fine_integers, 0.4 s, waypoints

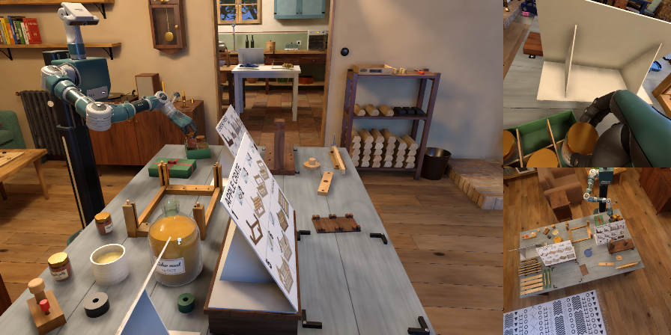R 562 144 134, 5 35 -94, 99 -13 1, 42, tips 15 17 124, 24 74 126, 6 73 126, -10 43 56, -22 42 51. Base. Camera 1496 -1245 656, -36 84 -40, 92 39 -1
56168,14370,13400,-21674,-18973,-4018,4173,1495,1674,12435,2362,7351,12591,609,7343,12564,-1013,4254,5574,-2189,4174,5067,0,0,0

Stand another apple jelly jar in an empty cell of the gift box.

56194,14296,12407,-21730,-19001,-3908,2802,1642,3905,12059,2267,6170,12369,600,6248,12252,-1026,4278,5547,-2148,4174,5063,-10,35,0
